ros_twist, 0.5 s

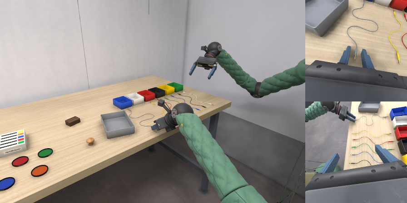R 683 -304 191, 33 70 -63, 91 -42 1, 110. L 855 47 15, 61 -47 -64, -61 -79 0, 33. Camera 666 854 505, 23 -89 -40, -97 -26 0

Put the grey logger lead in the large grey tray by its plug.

right_twist: {linear: {x: 0.000, y: 0.000, z: 0.000}, angular: {x: 0.00, y: 0.00, z: 0.00}}
right_gripper: {position: 0.110}
left_twist: {linear: {x: -0.001, y: 0.000, z: 0.000}, angular: {x: -0.01, y: 0.00, z: 0.00}}
left_gripper: {position: 0.000}
